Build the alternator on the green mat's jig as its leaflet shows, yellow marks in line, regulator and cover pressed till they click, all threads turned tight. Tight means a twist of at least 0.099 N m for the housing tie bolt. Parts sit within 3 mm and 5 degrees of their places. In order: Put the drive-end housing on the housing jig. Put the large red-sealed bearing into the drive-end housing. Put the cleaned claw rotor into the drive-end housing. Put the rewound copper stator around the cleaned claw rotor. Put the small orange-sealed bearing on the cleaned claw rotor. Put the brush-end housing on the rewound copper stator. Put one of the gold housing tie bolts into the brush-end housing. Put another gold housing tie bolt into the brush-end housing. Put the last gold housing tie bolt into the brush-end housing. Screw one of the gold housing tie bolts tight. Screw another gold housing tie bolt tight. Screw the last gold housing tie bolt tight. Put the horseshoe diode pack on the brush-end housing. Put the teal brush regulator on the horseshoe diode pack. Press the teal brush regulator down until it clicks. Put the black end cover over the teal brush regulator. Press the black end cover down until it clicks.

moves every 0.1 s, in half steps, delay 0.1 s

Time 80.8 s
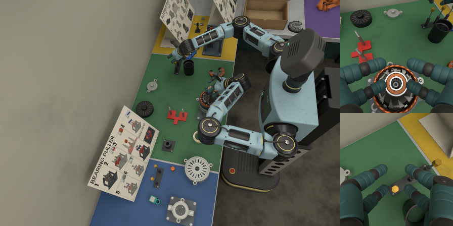C561 R475763496457579544571500570025t519479631i519521631m481521631r481479631e573712490 L523746420434564538549500587025t519521609i519479609m481478610r481522610e516703336

L502500499r500482489
L501504497m500518488r500482488
L503508496
L502512495
L502512495
L501512497
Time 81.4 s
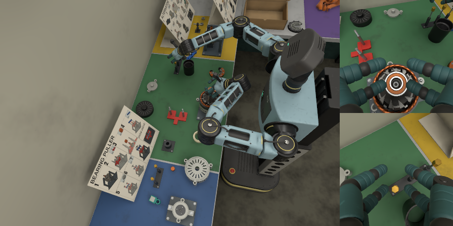C561 R475763496457579544571500570025t519479631i519521631m481521631r481479631e573712490 L523748420433564538549500587025t519521609i519479609m481478609r481522610e516704336

L501512497m500519488r500481488
L501512497
L501514497m500519487r500481487
L501514497
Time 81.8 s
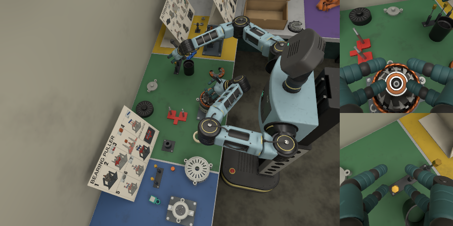C561 R475763496457579544571500570025t519479631i519521631m481521631r481479631e573712490 L523750419434564538549500587025t519521609i519479609m481479610r481522610e516705336

L503514496
L503512496
L501512497
L502512499
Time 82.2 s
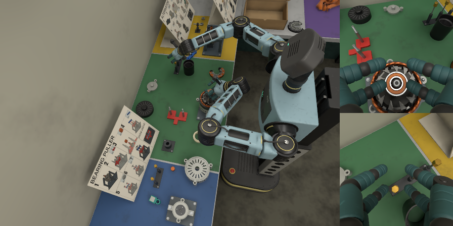C561 R475763496457579544571500570025t519479631i519521631m481521631r481479631e573712490 L523753419434564538549500587025t519521609i519479609m481479609r481522610e516706336

L502514499r500480486
L501514497m500520486
L501514497
L501512497
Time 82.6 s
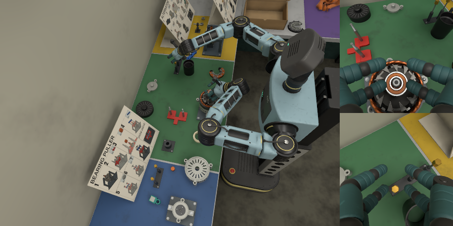C561 R475763496457579544571500570025t519479631i519521631m481521631r481479631e573712490 L523755419433564538549500587025t519521609i519479609m481479609r481522610e516707337

L503512496
L501512497
L501514497r500480485
L501514497
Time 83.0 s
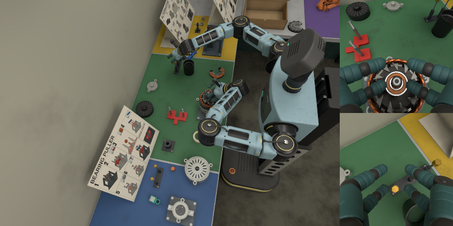C561 R475763496457579544571500570025t519479631i519521631m481521631r481479631e573712490 L523758419433564538549500587025t519521609i519479609m481479609r481522610e517708337

L501514497r500479485
L501514497m500520485
L501512497
hold
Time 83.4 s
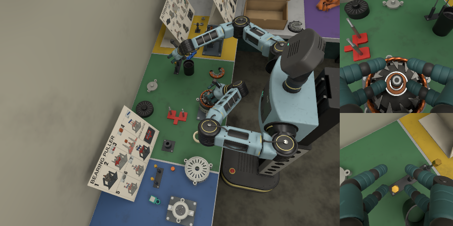C561 R475763496457579544571500570025t519479631i519521631m481521631r481479631e573712490 L523760419434564538549500587025t519521609i519479609m481479609r481521610e517709337

Lr500479484
Lm500520485
hold
hold
L501500497m500520486
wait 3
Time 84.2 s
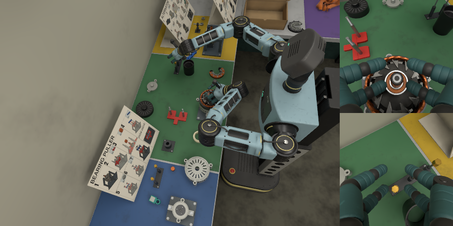C561 R475763496457579544571500570025t519479631i519521631m481521631r481479631e573712490 L523761419434565538549500587025t519521609i519479609m481479609r481521609e517710337

Lt500507502i500493502m500516491r500484490
L499502498500498500500m500515492r500485491
Lm500514493r500486492
Lt500502501m500513494r500486493
Li500499501m500512495r500487494
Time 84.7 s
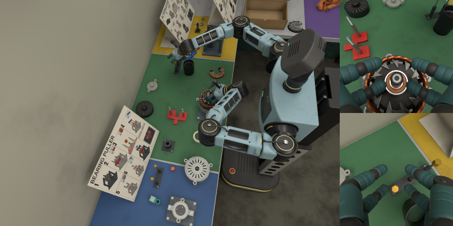C561 R475763496457579544571500570025t519479631i519521631m481521631r481479631e573712490 L523761419434565537549500587037t519527611i519473611m481479609r481521609e517710337

Lm500511495r500488494
Lm500510495r500489495
Lm500509496r500490496
Lm500508497r500491496
L499500498m500507498r500492497
Lm500506498r500493498
Lm500505498r500494498
Lm500505499r500495498
Lm500504499r500496499
Lm500503500r500497499
Lm500502500r500498500
Lm500501500r500499500
L501500497m500500501r500500501
Lm500499500r500501500
Lm500499500r500501500
Lm500498500r500502500
